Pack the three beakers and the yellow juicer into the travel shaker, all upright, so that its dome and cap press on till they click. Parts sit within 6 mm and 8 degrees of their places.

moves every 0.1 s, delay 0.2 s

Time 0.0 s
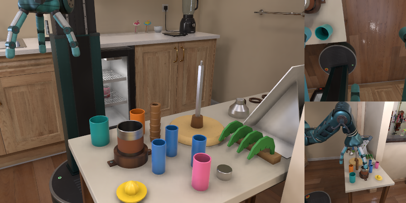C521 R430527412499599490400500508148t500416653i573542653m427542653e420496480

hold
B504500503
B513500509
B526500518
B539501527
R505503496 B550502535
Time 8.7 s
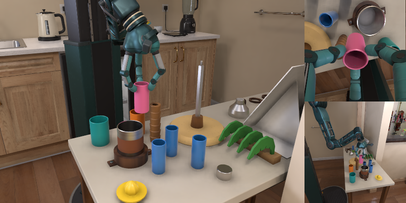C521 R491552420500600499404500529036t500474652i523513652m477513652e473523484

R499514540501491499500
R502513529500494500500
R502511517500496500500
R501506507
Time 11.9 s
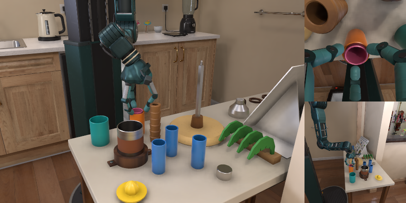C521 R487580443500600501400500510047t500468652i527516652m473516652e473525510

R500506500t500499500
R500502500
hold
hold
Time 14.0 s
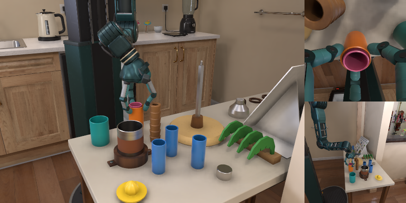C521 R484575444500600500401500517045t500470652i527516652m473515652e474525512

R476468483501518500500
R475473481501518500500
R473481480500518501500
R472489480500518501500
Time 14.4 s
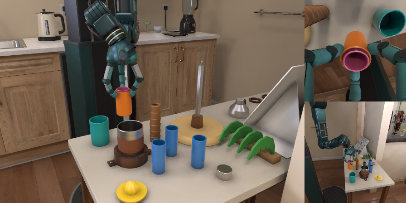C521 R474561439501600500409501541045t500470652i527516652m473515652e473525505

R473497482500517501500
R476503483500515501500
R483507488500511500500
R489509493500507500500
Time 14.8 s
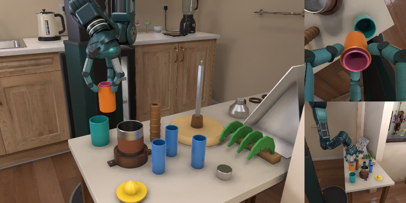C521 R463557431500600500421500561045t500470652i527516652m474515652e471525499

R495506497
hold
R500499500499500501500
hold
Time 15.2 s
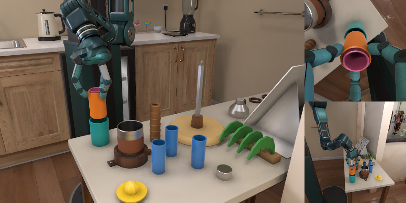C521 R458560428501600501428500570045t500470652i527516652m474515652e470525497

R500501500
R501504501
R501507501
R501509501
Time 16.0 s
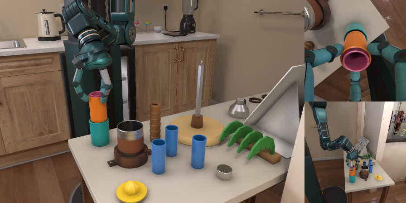C521 R458564428500600500428500570045t500470652i527516652m474515652e471525498

R500527500
R500524500
R500518500
R500509501
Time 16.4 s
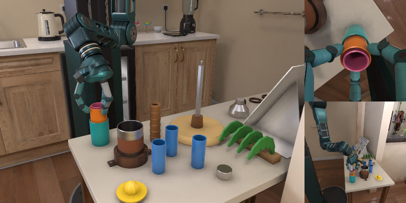C521 R458574428500600500428500570045t500470652i527516652m474515652e471525500

hold
hold
Ri483489493
R500500500t500510497i487492495m513492495
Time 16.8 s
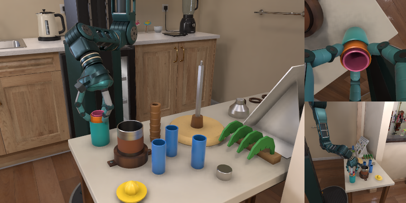C521 R458579428500600500428500570045t500470652i527516652m474515652e472525501

Rt500503499i495497499m504497499
R500499500t500499500i501500500m499500500
Rt500499500
Rt500498500i501501500m499501500
Rt500498500i502501500m498501500
Rt500495500i505503500m495503500
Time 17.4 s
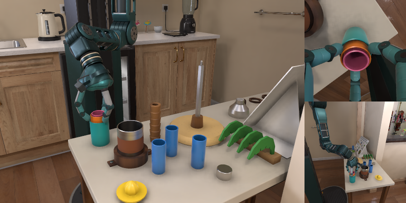C521 R458579428500600500428500570049t500468652i529517653m472516653e472525501

R500504500t500491500i507504500m492504500
R500508500
R500509500
R500508500
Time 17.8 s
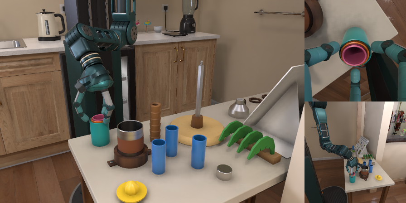C521 R458580428500600500428500570062t500461652i534520653m466520653e472525501

R500505500
hold
hold
Rt500502500i497498500m503498500
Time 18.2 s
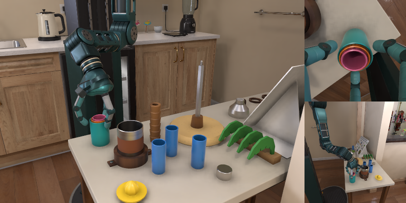C521 R458583428500600500428500570067t500458652i536521653m464521653e472525501

Rt500505500i495497500m505497500
hold
Rt500505500i495497500m505497500
Rt500505500i495497500m505497500
Rt500500501i499499500m501500500
Rt500506498i491495497m508495497
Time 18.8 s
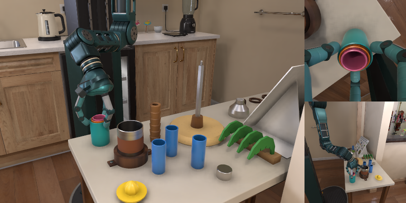C521 R458583428500600500428500570056t500464653i531518653m469518653e472525501

Rt500513496i483490494m516491494
R500499500t500517494i478487491m522488491
R500492500
R501483499
R505472496
R509463493500499500500
R513458489
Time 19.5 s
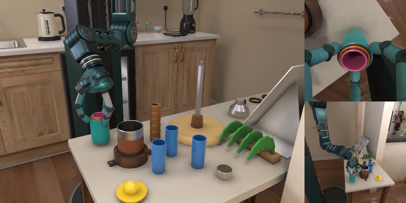C521 R458578428500600500428500570053t500465652i530517653m470517652e472525501

R516457486
R520458482
R523462480
R527473477
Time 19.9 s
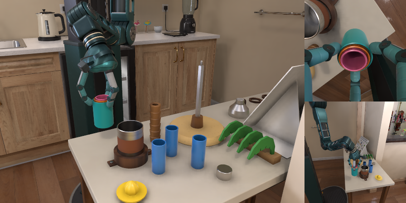C521 R465561423500600500428500569053t500465652i530517653m470517652e470525493

R531484474
R531495474
R529502476
R521507483
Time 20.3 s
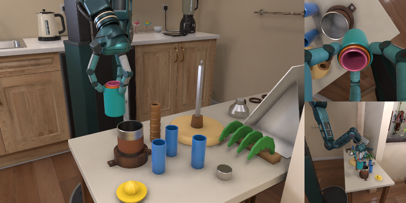C521 R475551414500600500428500569053t500465652i530517653m470517652e470523484

R512509490
R505506496
hold
hold
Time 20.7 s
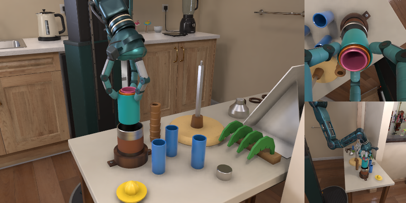C521 R484553406500600500428499569053t500465652i530517653m470517652e472522479

R499504501
R498508501
R499510501
R500510500
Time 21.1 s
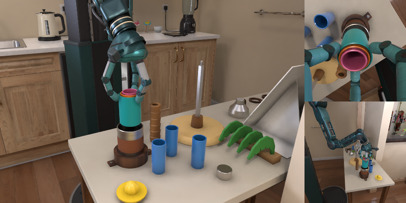C521 R485555406500600500428500569053t500465652i530517653m470517652e473522479

R500515500
R500521500
R500526500
R500527500
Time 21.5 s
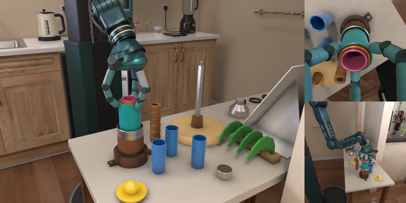C521 R484560406500600500428500569053t500465652i530517653m470517652e472523481

R500523501
R500517501
R500509500
hold
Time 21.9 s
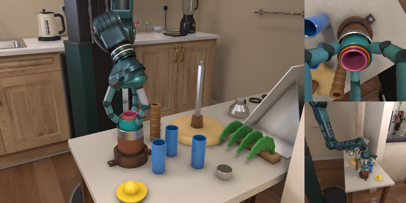C521 R484571406500600500428500569053t500465652i530517653m470517652e472523483

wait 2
R500500501t500508498i489493497m510494497
Rt500499500i499500500m501500500
Ri501500500m499500500
Rt500499500i501501500m499501500
R500500500t500499500i502501500m498501500
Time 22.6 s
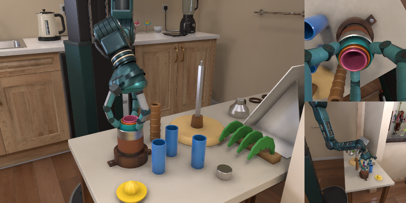C521 R484573406500600500428500569054t500464652i530518653m470517652e472523484

Rt500498500i502501500m498501500
Rt500496500i506503500m496503500
Ri504503500
hold
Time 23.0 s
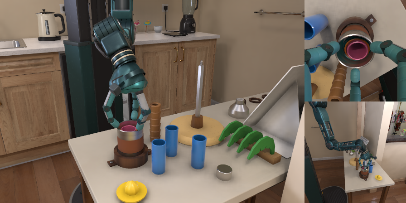C521 R484574406500600500428500569058t500462652i532519653m468519653e472523484

hold
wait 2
Rt500505500i495497500m505497500
Rt500511500i490494500m510494500
Rt500512500i489494500m511494500
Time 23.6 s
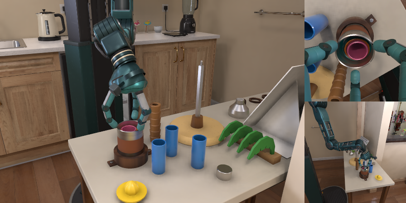C521 R484574406500600500428500569064t500460652i535520653m465520653e472523484

Rt500512500i489494500m511494500
Rt500512500i501500499m500500499
Rt500512500
Rt500502499i496498499m505497498
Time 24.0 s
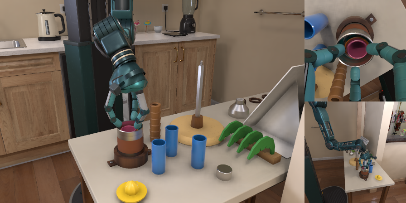C521 R484573406500600500428500569042t500474652i525514653m472516654e472523484

Rt500502498i486492497m513493497
Rt500502500i499499500m501499500
Ri499500501m502499501
Rt500502501i497498501m504498501
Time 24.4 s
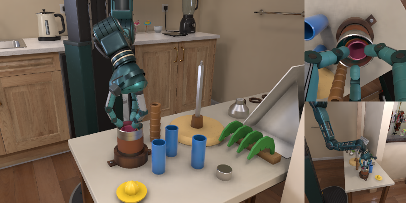C521 R484574406500600500428500569028t500481651i520512651m478512651e472523484

Rt500503500i491495500m509495500
Rt500501500i495497500m506497500
Rt500508497i492495496m508495496
Rt500501500i499499500m501499500
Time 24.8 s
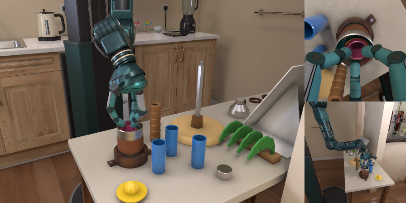C521 R484573406500600500428500569020t500484652i517510652m483510652e472523484

Ri499499500m501500500
Rt500504498i493496497m507496497
Rt500499501i500500501m500500501
Rt500501500i499500500m501500500
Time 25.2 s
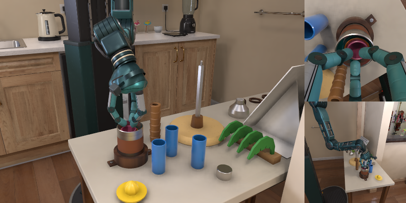C521 R484573406500600500428500569011t500487651i512507651m487507651e472523484

Rt500505498i494497497m506497497
Rt500499500i500500501m500500501
Rt500502499i496498498m504498498
Rt500495502i504502503m496502503
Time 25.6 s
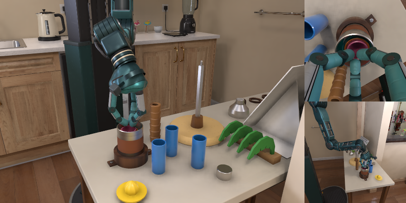C521 R484574406500600500428500569003t500491650i509505649m491505649e472523484

hold
hold
R498502502
R497504503
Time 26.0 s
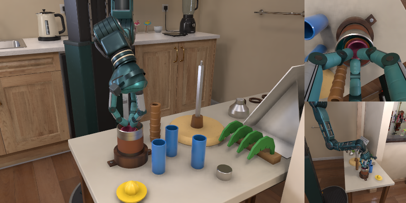C521 R484573406500600500428500569011t500486652i512507652m488507652e472523484

R498505502
R499506501
R500506500
R500506500
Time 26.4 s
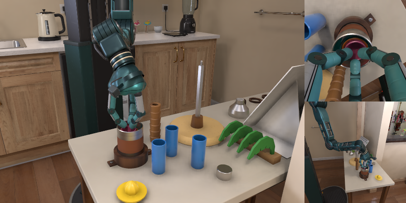C521 R483576407500600500428500569012t500486652i512507652m488507652e472524485

hold
hold
hold
hold
hold
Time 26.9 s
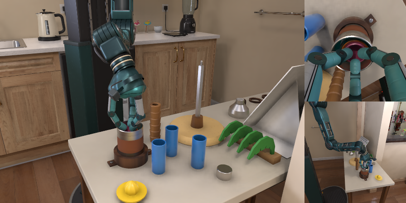C521 R483577407500600500428500569011t500486652i512507652m489507652e472523485

Rm498501501
Ri501501500
hold
R501500499m497501501
R502501499
R503501498
R503500498m497501502
R503500498t500499501
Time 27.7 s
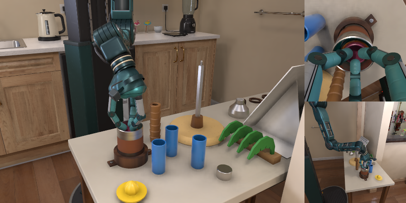C521 R484577406500600500428500569011t500486652i512507652m488507652e472523484

hold
R501501499
Rt500498501m498501501
hold
Rt500497501
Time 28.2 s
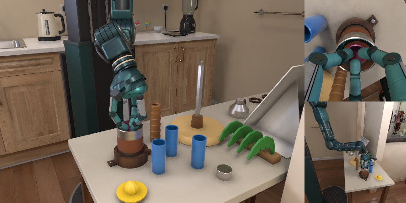C521 R485577406500600500428500569011t500487652i512507652m488507653e473523484

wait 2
R501497500m498501500
R501494500t500496502
R500492500m499500500
R500492500t500501500m501499500
R500494500t500502499
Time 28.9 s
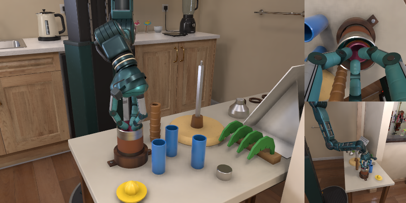C521 R485576406500600500428500569014t500484653i513507652m486508653e473523484

hold
hold
hold
Rt500495500i505503500m496503500
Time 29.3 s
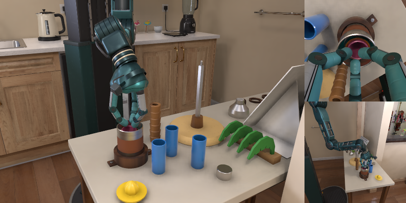C521 R485573406500600500428500569013t500485653i513507652m487507653e473523484

Rt500489500i509505500m491505500
Rt500485500i513508500m486508500
Rt500485500i513508501m487508500
Rt500491500
Ri505503500
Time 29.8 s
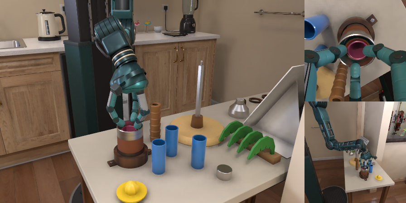C521 R485573406500600500428500569042t500470653i525514652m475514653e473523484

hold
hold
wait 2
R500493499
R500486496
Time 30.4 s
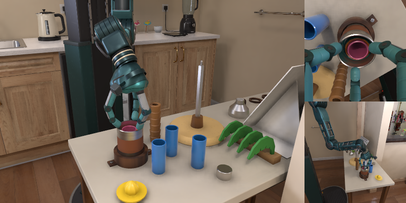C521 R485573406500600500428500569052t500466653i530517653m471517653e473523484

R501484486
R502486475
R503488464
R504489456
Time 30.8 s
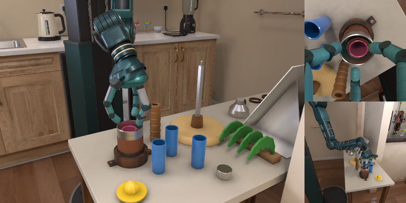C521 R485569403500600499428500569052t500466653i530517653m471517653e473522481

R504490453
R504491454500500500500
R503493458
R503495464
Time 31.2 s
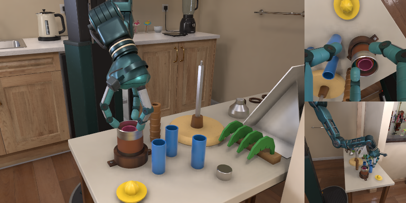C521 R487564383500600500428500569052t500466653i530517653m471517653e473513458

R502501476
R502505486
R501504494
hold
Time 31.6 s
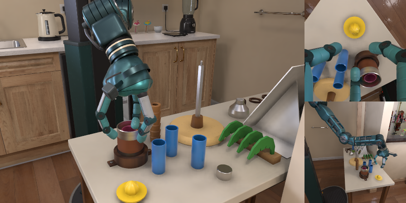C521 R488563370500600501428499569052t500466653i530517653m471517653e474505447

hold
hold
R500501500
R500505500e500505500
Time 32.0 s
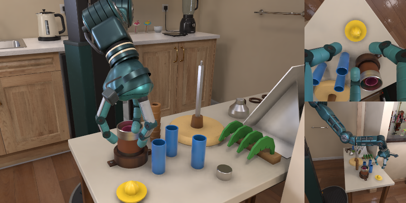C521 R488563369500600500428500569052t500466653i530517653m471517653e474504447

R500512500e500512500
R500519501e500519500
R500524500e500521500
R500527500e500521500
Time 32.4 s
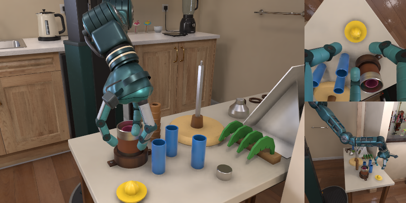C521 R488566369500600500428500569052t500466653i530517653m471517653e474507447

R500523500e500520500
R500519500e500520500
R500519500e500520500
R500520500e500520500
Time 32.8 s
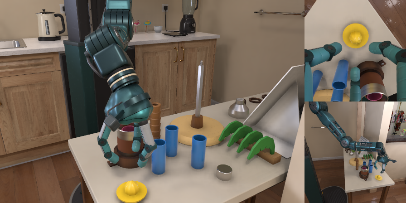C521 R488577369500600500428500569052t500466653i530517653m471517653e474516447

R500519500e500520500
R500517500e500520500
R500513500e500520500
Re500512500
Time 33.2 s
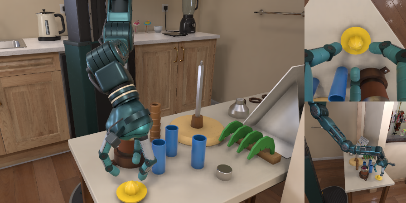C521 R488585369500600500428500569052t500466653i530517653m471517653e474524447

hold
hold
hold
hold
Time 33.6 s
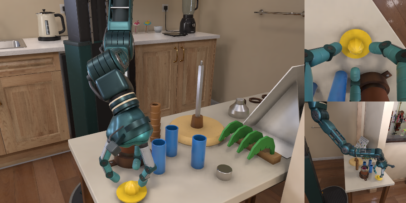C521 R488588369500600500428500569052t500466653i530517653m471517653e474530447

R500510501t500503500i497499500m503498500
R500519501t500506500i496497500m505497500
R500522502
R500518501t500503499i497498499m504498499
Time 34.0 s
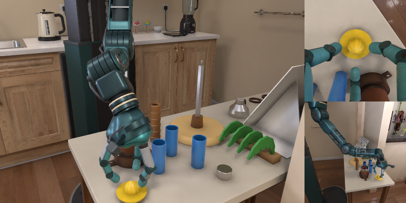C521 R488590369500600500428500569051t500467653i530517653m471517653e474529447

R500511501t500507498i491495497m509495497
R500504500t500499500i499499500m500500499
Rt500498501m498501501
hold
